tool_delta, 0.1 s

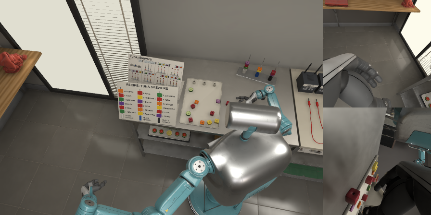R 458 1369 877, -79 45 41, -47 -3 -88, 24, tips 15 20 125, 16 74 126, 6 43 74. L -367 1093 257, 41 67 62, 90 -42 -14, 36, tips 15 -21 125, 21 -72 126, 4 -72 125. Base. Camera 1433, -5 85 52, 100 6 0

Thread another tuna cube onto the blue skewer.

R499503510501501499499t500500500i500500500m500500500 L500500500t500500500i500500500m501500500
